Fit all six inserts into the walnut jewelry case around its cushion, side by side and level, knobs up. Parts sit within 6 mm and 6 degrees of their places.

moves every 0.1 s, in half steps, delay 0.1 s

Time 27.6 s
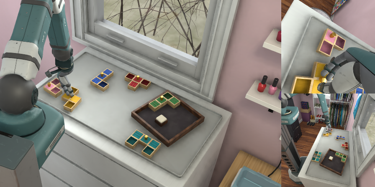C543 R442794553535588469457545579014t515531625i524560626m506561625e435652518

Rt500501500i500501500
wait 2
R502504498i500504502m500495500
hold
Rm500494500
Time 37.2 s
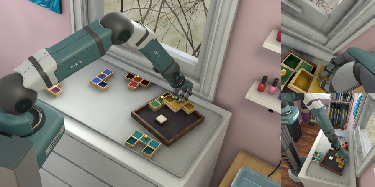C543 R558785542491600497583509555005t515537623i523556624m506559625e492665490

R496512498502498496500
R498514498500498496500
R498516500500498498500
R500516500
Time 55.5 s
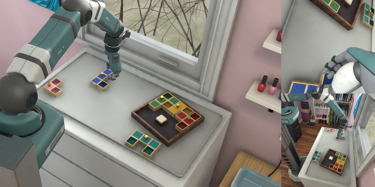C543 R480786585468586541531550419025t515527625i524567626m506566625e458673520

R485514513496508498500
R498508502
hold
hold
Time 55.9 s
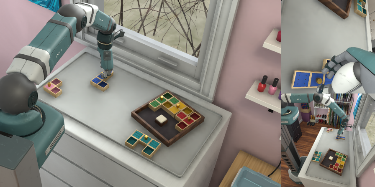C543 R474789589473588539524545414025t515527625i524567626m506566625e454680523

hold
R498510502t500506500i500494500m500496501
R496522504500498500500
R494526506m500495501
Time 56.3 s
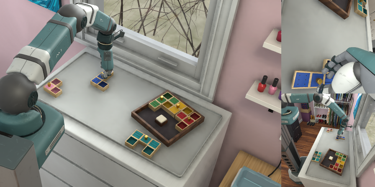C543 R474790589473588539524545414023t515528625i524566626m506566625e454681523

R497522508500498500500t500504499i499498499m500498499
R496518506t500501500i500499500m500498500
R498512504
R498506502m500499500
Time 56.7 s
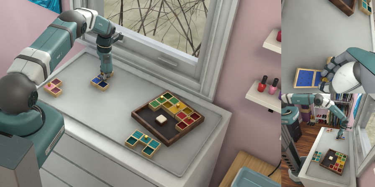C543 R473795590472588538525545414012t515534624i524560625m506561625e453687524

hold
Ri500502501
R500504502i500503501
Rt500507500i500502501m500495500
hold
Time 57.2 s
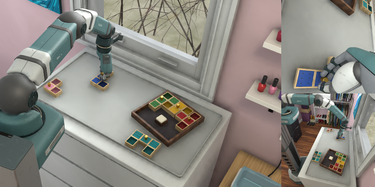C543 R473795591472588538525545414012t515533625i524558625m506560625e453687524

R500506502t500502499i500501500m500499499
Rt500505497i500498499m500499498
R500504502t501509496i499497499m500497498
R500494502t501513496i499496499m500496498
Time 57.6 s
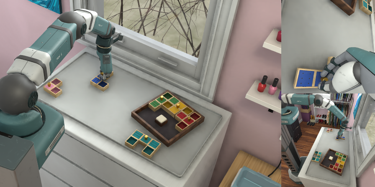C543 R473795591472588538525545414010t515534625i524558625m506559625e453688524

R500482500502496500500t501512497
R502462498506486502500
R504452498510476503500t500510497m499495498
R506460500516462503500t500508497i499494498
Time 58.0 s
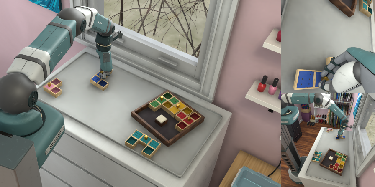C543 R473792591470587538529547416007t516537624i524559625m507559625e453682523

R506478500520448502500
R504492500520442500500
R504498502520440498500
R504500502520440494500
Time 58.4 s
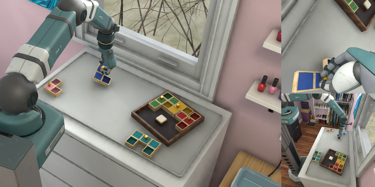C543 R473786591455582536554557438006t515538624i524558625m506559625e454672521

R502498502521440492500
R502500502519440490500
R502498502517438489500
R500498502517438485500
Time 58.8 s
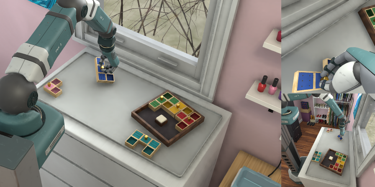C543 R474786591445580525577560478006t515538624i524558625m506559625e455667519

R498498502517438483500
R498498502515438481500
R496498502514438479500
R496498504514438477500
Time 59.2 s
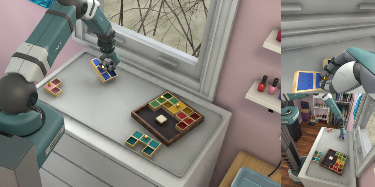C543 R474786591447584509584550523005t515538624i524557625m506559625e455664518

R496498502512440475500
R494502502512442473500
R494508502512446473500
R494520500508458477500
